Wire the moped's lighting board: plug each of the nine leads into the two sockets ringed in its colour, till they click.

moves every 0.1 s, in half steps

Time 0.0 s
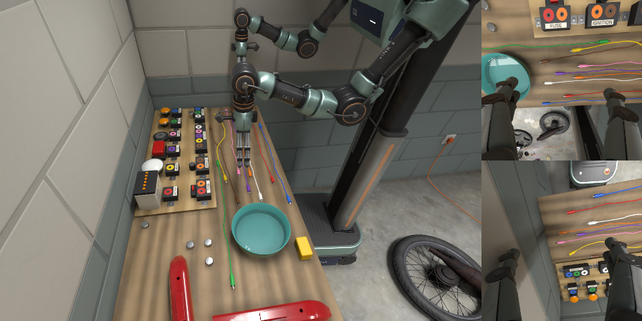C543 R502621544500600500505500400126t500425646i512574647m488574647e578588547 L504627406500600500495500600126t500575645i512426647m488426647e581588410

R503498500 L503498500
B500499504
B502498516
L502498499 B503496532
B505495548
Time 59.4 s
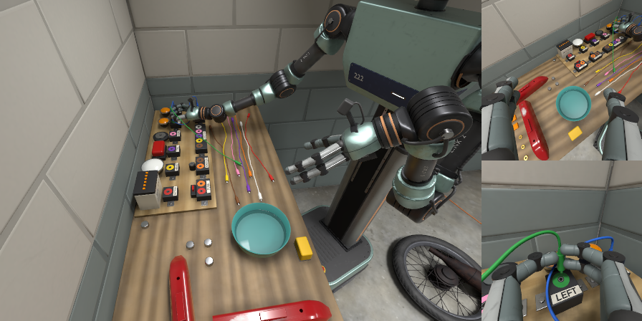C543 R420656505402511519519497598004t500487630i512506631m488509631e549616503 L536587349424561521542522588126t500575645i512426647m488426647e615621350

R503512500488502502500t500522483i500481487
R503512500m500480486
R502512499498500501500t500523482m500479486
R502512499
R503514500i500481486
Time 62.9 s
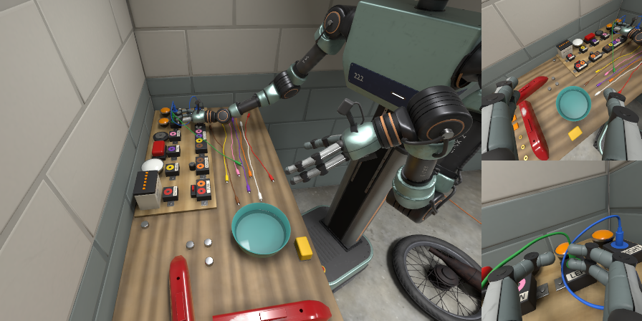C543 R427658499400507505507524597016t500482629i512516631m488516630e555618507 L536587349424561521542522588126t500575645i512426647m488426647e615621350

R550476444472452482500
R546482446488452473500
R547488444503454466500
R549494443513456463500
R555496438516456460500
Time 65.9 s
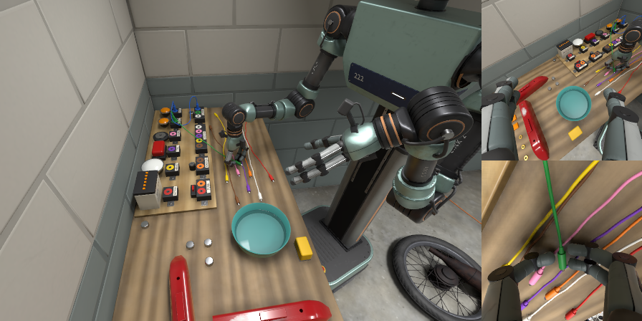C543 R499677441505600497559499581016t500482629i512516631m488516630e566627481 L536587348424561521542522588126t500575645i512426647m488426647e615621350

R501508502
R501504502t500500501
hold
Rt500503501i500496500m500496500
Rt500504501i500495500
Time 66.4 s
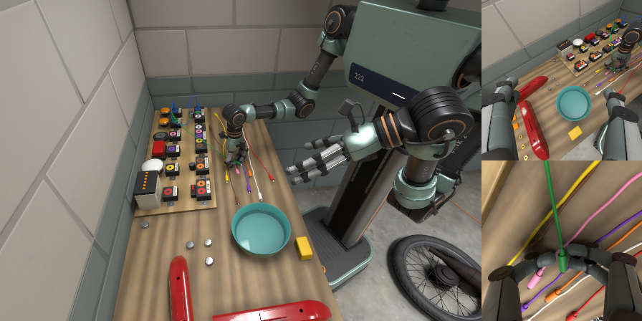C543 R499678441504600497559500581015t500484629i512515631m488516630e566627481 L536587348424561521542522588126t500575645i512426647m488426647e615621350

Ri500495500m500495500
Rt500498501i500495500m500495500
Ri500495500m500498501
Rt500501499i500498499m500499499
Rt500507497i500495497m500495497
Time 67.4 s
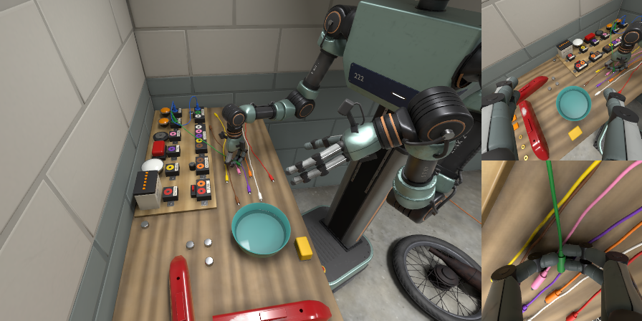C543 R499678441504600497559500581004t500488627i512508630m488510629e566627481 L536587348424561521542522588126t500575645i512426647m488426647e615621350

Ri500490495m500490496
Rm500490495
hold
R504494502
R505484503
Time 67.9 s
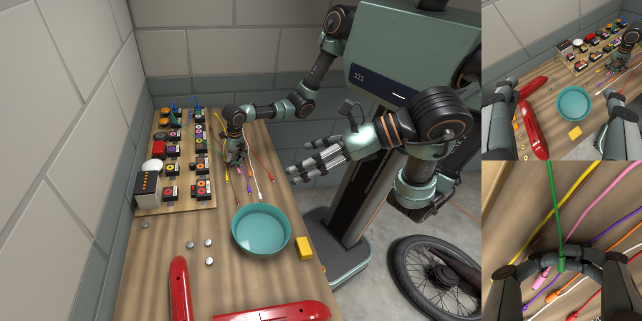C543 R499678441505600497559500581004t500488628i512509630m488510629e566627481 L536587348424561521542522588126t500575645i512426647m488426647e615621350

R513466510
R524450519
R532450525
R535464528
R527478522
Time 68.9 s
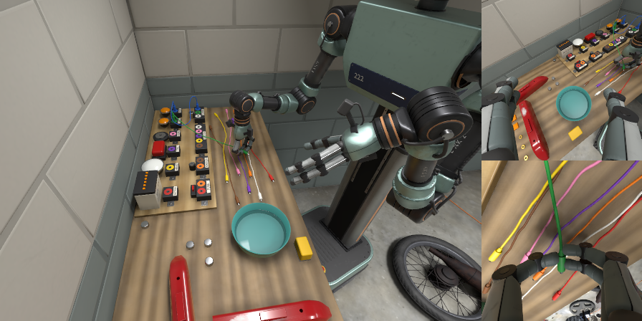C543 R506667447505600497559500581004t500488628i512509630m488510630e569627489 L536587348424561521542522588126t500575645i512426647m488426647e615621350

R490494506498498501500
R475492514498494504500
R454496526491482511500
R443502538483468517500
R441502550472454526500
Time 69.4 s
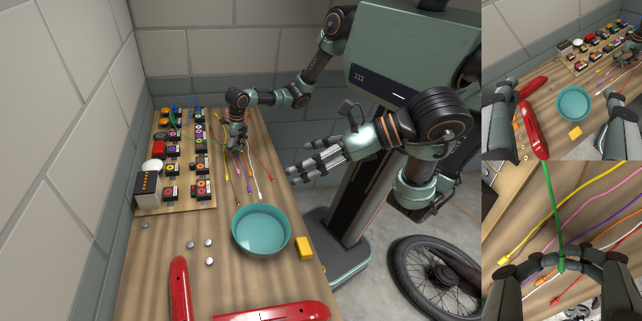C543 R497667451499600491548508587004t500488628i512509630m488510630e564624499 L536587348424561521542522588126t500575645i512426647m488426647e615621350

R449502557463446534500
R455500559460448539500
R466498555462456542500
R470496551468462548500
R475494550473468555500
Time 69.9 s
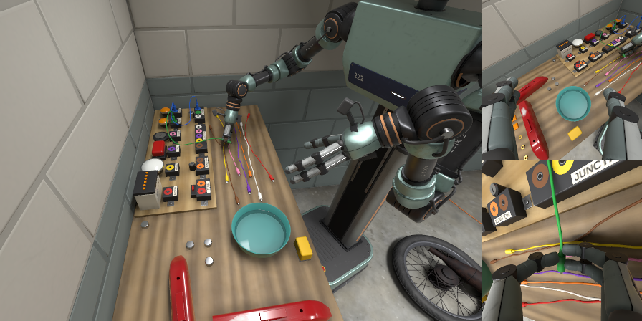C543 R485667465477587457500544590004t500488628i512509630m488510630e563601535 L536587349424561521542522588126t500575645i512426647m488426647e615621350

R476494549480478557500
R480494548484490555500
R484492545486504549500
R486492546486516539500
R487490543483524533500
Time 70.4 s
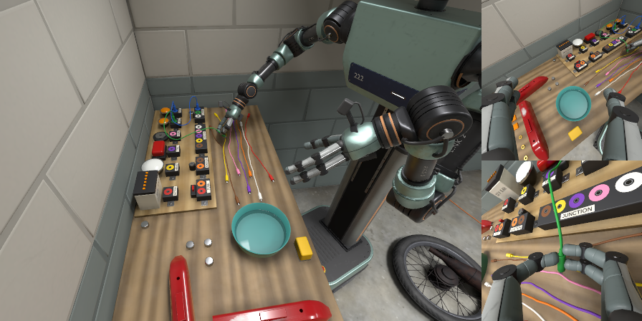C543 R479665477446564445474550583004t500488628i512509630m488510630e567586547 L536587349424561521542522588126t500575645i512426647m488426647e615621350

R486490549480532532500
R487486556482536534500
R486484561486540536500
R486482564497542539500
R483482564510544539500
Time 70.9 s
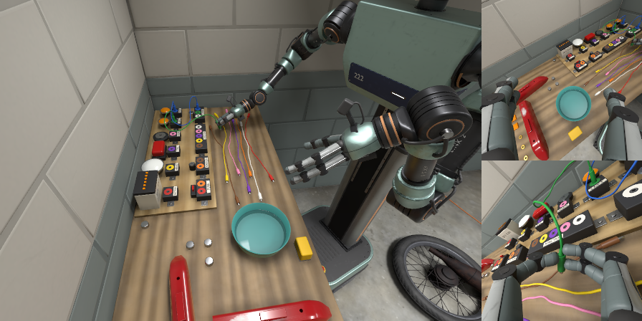C543 R475662491415536461484554583004t500488628i512509630m488510630e577591546 L536587349424561521542522588126t500575645i512426647m488426647e615621350

R483480564520544536500
R482480560530544529500
R483482557538544520500
R478482555543546513500
R468480558548550504500
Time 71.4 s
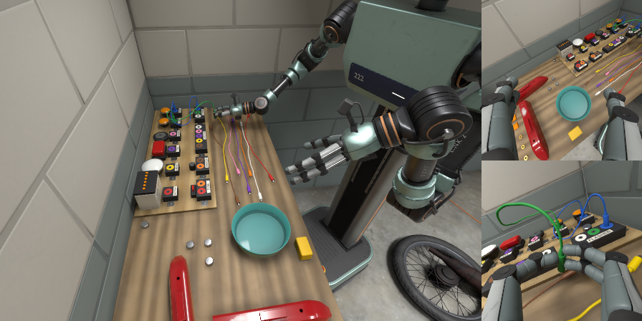C543 R469657508402519505510527596004t500488628i512509630m488510630e584602539 L536587349424561521542522588126t500575645i512426647m488426647e615621350

R458480565549554495500
R441484563545546491500
R426490558533530490500
R423494545520516493500
R433500533510506497500
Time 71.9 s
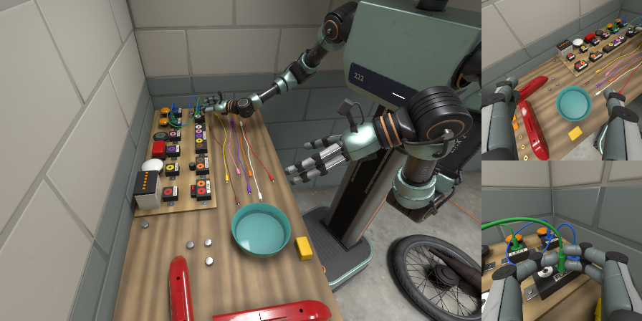C543 R453655524411517542542495591004t500488628i512509630m488510630e572611528 L536587349424561521542522588126t500575645i512426647m488426647e615621350

R453504519503502497500
R472502511
R488500505
hold
hold
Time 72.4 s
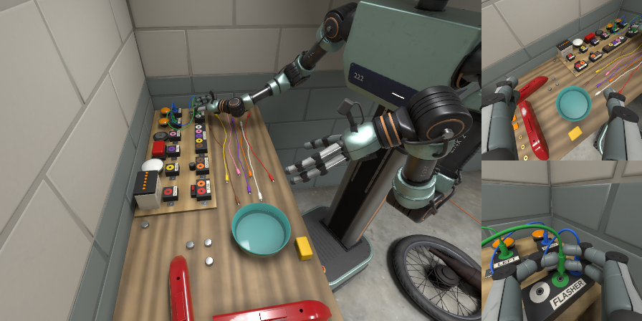C543 R446656527411518543542493590004t500488628i512509630m488510630e567613524 L536587349424561521542522588126t500575645i512426647m488426647e615621350

hold
hold
R502496499
hold
R503496497
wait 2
R503496500
R503498500500500503500t500516489i500485491m500485492
R503504500495502507500t500520486i500482489m500483490
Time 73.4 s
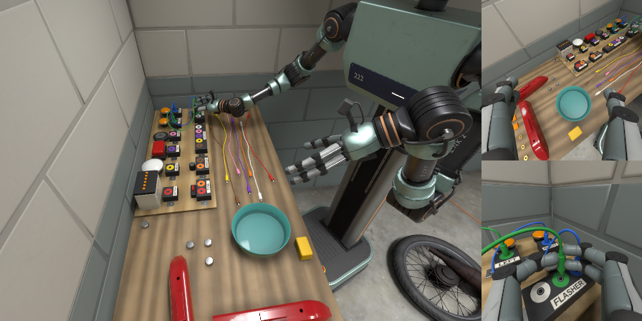C543 R446656527411517543543493590004t500488628i512508630m488510630e567613524 L536587349424561521542522588126t500575645i512426647m488426647e615621350

R502510499492502509500i500482488m500482489
R503514497494502508500
R503514497497502505500t500520485i500482488
R503514497
R503512500
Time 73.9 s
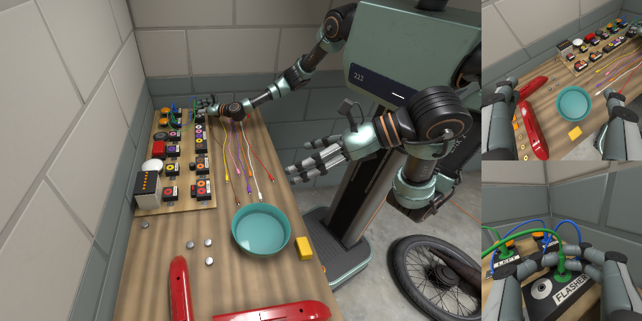C543 R446660527411514544544499590003t500489628i512508630m488510630e567616520 L536587349424561521542522588126t500575645i512426647m488426647e615621350

R504514502
R504518502
R507524502499500496500
R508528504
R511532504498500494500
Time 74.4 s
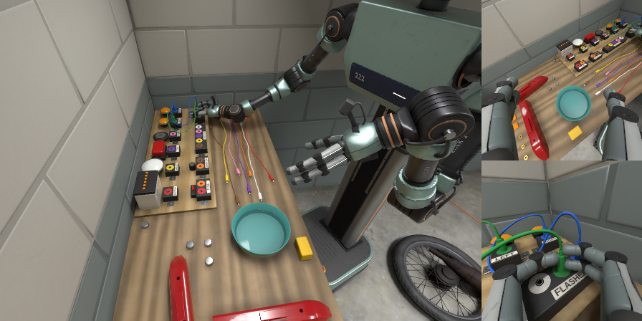C543 R446662527411514544544499590003t500489628i512508630m488510630e566617518 L536587348424561521542522588126t500575645i512426647m488426647e615621350

R511530504
hold
R512528505496502495500
hold
Rt500521484i500482488m500480487
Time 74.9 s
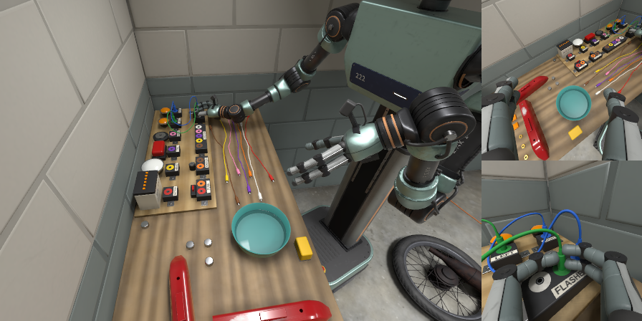C543 R446663527411515544544499590003t500489629i512508630m488510631e566617518 L536587348424561521542522588126t500575645i512426647m488426647e615621351

R511528507499500496500
hold
hold
R508518504499500498500
R504508502500500500500
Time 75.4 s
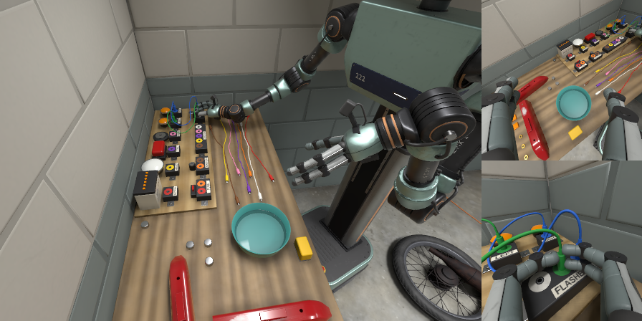C543 R446663527411515544544499590003t500489629i512508630m488510631e566617518 L536587348424561521542522588126t500575645i512426647m488426647e615621350

R501502502500500503500
R500496500
R500494500
R501492502501500502500
Rt500515489i500488492m500486491
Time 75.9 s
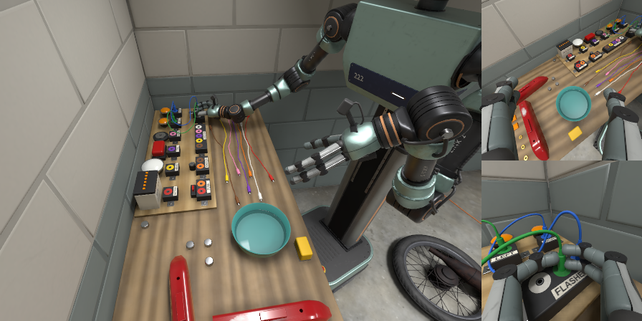C543 R446662527411514544544499590003t500489629i512508630m488510631e567617518 L536587349424561521542522588126t500575645i512426647m488426647e615621350

Rt500504497i500499498m500497497
Rt500495501i500507500m500505500
Rt500494501i500508500m500506500
Rt500494501i500508500m500506500
Ri500504500
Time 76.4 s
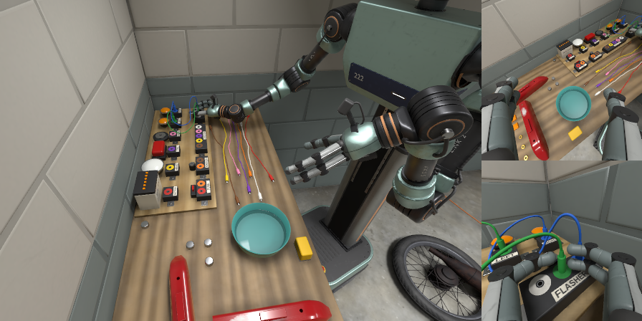C543 R446661527411514544544499590016t500483629i512516630m488516630e567616518 L536587349424561521542522588126t500575645i512426647m488426647e615621350

Rt500499500i500501500m500501500
hold
R510498497502498499500t500501500
R523496496503494497500
R534492500508482494500
R541488508515466490500
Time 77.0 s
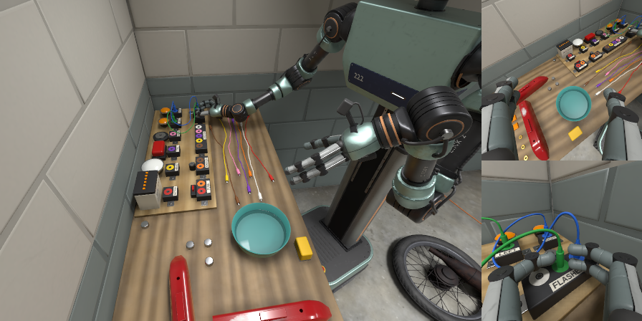C543 R449661527409515539539496592016t500483629i512516630m488516630e570614523 L536587348424561521542522588126t500575645i512426647m488426647e615621350

R544488512527450482500
R547490515536440475500
R548492517544434468500
R548494520551434467500
R545496519555442472500
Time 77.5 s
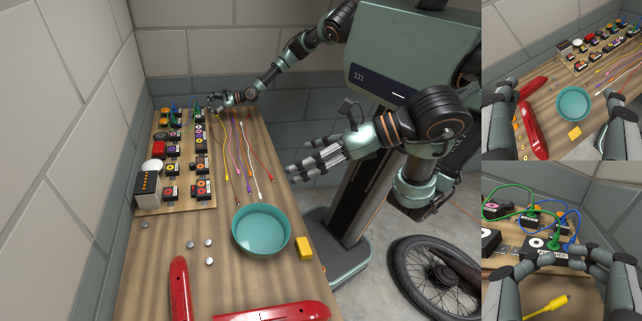C543 R461660530405531497485462591016t500483629i512516630m488516630e571586548 L536587349424561521542522588126t500575645i512426647m488426647e615621350

R542500519557446478500
R525510511547454475500
R503522500535464467500
R489526499529476463500
R487524503523484462500
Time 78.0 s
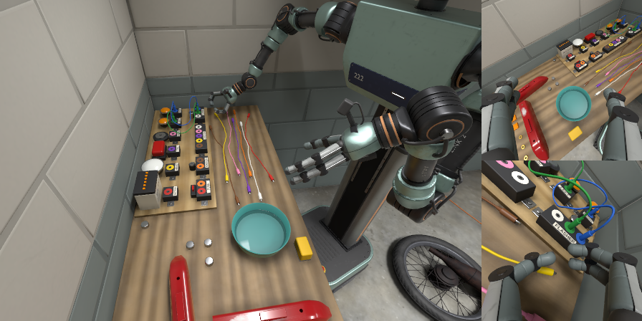C543 R466665532422559480442443558016t500483629i512516630m488516630e554563550 L536587349424561521542522588126t500575645i512426647m488426647e615621350

R490518503520486462500
R493510504516490466500
R498502504516492466500
R504498505513490466500
R508490504511490464500
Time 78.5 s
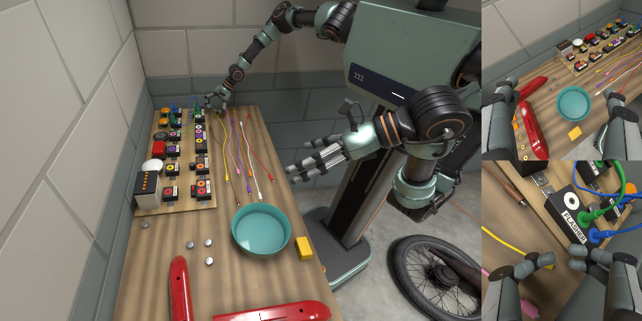C543 R464669533447583484421457543016t500483629i512516630m488516630e550562548 L536587349424561521542522588126t500575645i512426647m488426647e615621350

R515486503510490463500
R525474505512486458500
R536464506510482453500
R544458505508476451500
R557476517516456455500
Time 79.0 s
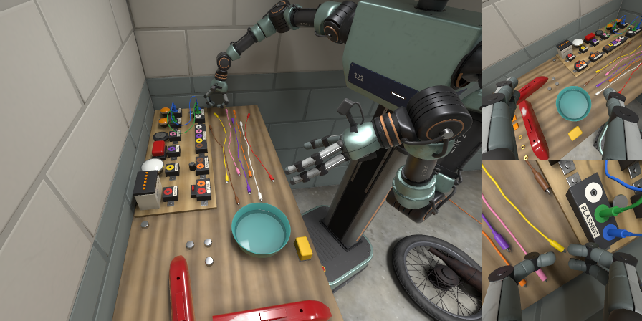C543 R471663534484598487405488528016t500483629i512516630m488516630e547562547 L536587349424561521542522588126t500575645i512426647m488426647e615621350

R572498536523434457500
R585520551527438461500
R589530561530456467500
R551526538525474484500
R497516500515486505500
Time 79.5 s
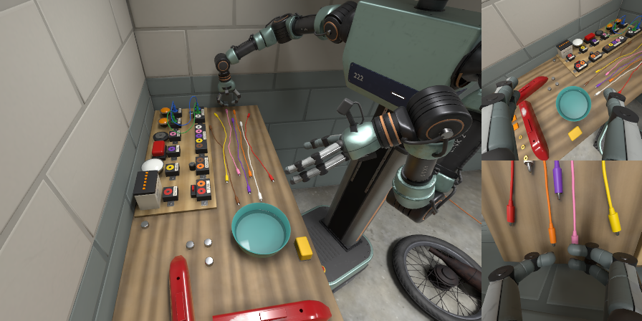C543 R489667546515598509402516486016t500483629i512516630m488516630e551573546 L536587349424561521542522588126t500575645i512426647m488426647e615621350

R472510479504494515500
R479514481499498511500
R491512489
R499504496500500503500
hold
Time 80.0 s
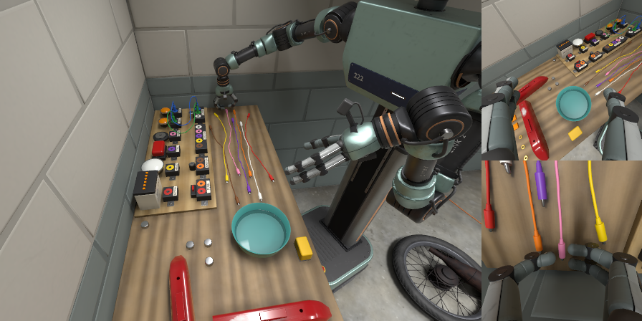C543 R484671542507599511402509484016t500483629i512516630m488516630e552579544 L536587349424561521542522588126t500575645i512426647m488426647e615621350

hold
R503506500
R504518499500502500500
R506526500500504500500
R504526499
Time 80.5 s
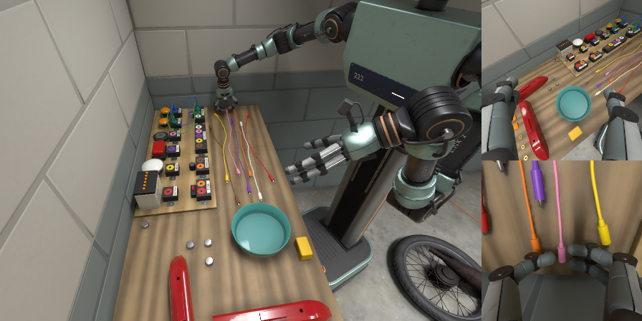C543 R484674543507599511402509485016t500483629i512516630m488516630e553584542 L536587349424561521542522588126t500575645i512426647m488426647e615621350

R504520499
R503514497
R503506500
hold
hold
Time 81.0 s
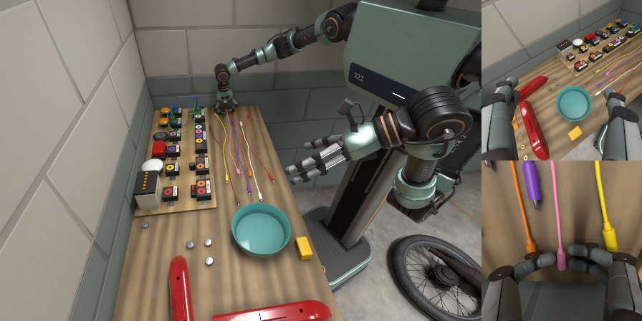C543 R484677542507599511401509485016t500483629i512516630m488516630e553588540 L536587349424561521542522588126t500575645i512426647m488426647e615621350

Rt500504500i500496500m500496500
Ri500495500m500495500
Rt500504500
Rt500503500i500495500m500495500
Rt500498501i500495500m500495500
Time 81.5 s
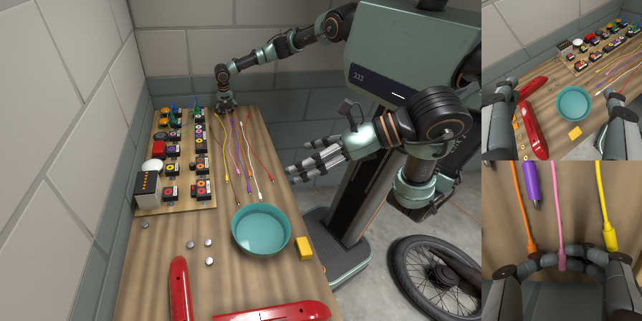C543 R484678542508599511401509485007t500487629i512511630m488512631e553588540 L536587349424561521542522588126t500575645i512426647m488426647e615621350

Ri500495500m500501500
Rt500499500i500501500m500499500
Rt500504498i500500499m500498499
hold
hold
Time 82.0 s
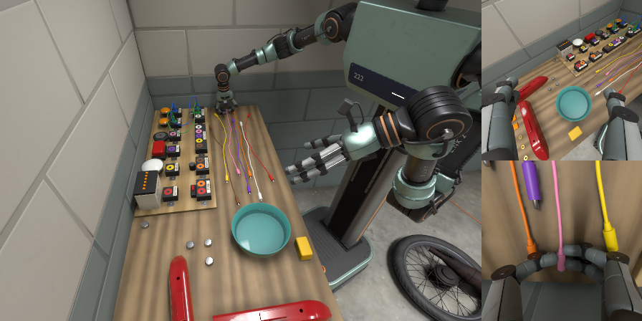C543 R484678543507599511401509485006t500487629i512509630m488511631e553588540 L536587349424561521542522588126t500575645i512426647m488426647e615621350

Ri500498499
Rt500503499i500497499m500497498
R505494496m500496498
R509482492502498499500t500504498
R520472480502498493500t500505498i500496498m500495498
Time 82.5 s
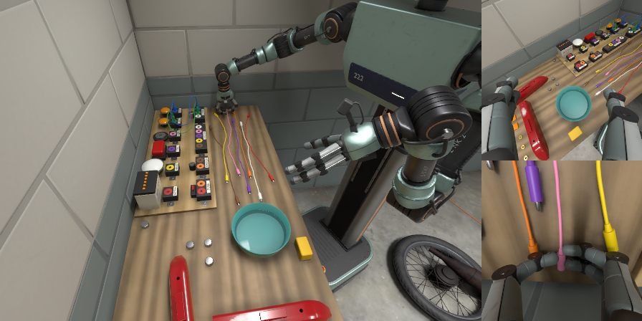C543 R485677542508599511402509485005t500487629i512509630m488510630e553586541 L536587349424561521542522588126t500575645i512426647m488426647e615621350

R538468452502496490500
R547470416498494491500t500506497i500495498m500494498
R542474380493494495500t500507496m500494497
R521474361487498500500i500495498m500493497
R489470352479506510500t500508495i500494497
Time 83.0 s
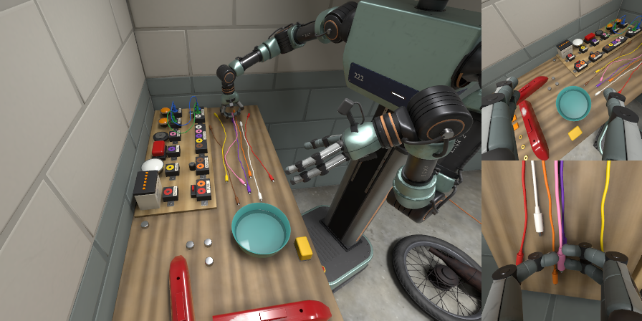C543 R493670519512599508403513481005t500487629i512508630m488510631e554584543 L536587349424561521542522588126t500575645i512426647m488426647e615621350

R460468366467518520500
R438468387453536532500t500509495i500493497m500492496
R431470412444548539500
R432472435441550542500t500510494i500493496m500491495
R435476448441544542500
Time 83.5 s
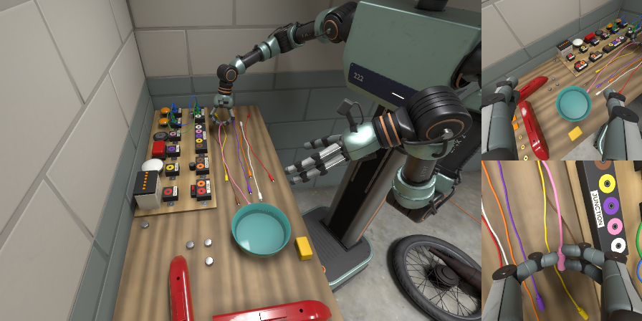C543 R478663491482594471402485511004t500487630i512507630m488510631e554580544 L536587349424561521542522588126t500575645i512426647m488426647e615621350

R434480459441540545500t500512493i500492495m500490495
R434482469442540549500
R437484478445544549500t500513492i500491495m500489494
R436486483446550548500
R433488486447558545500t500513491i500490494m500488493
